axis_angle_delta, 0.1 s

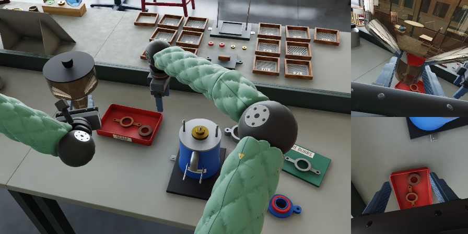R 906 20 200, 0 0 -100, -100 -7 0, 74. L 669 182 371, 86 48 -16, 49 -87 0, 47. Base. Camera 102 -318 1016, 65 24 -72, 31 -95 -4

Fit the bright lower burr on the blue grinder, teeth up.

right position: 0.2 -3.8 4.2; rotation: -0.52 0.77 -0.37 0.2
left position: 0.0 0.0 0.1; rotation: 0.65 -0.76 0.00 0.1; gripper: 3.7
base: 0.0 0.0 0.0
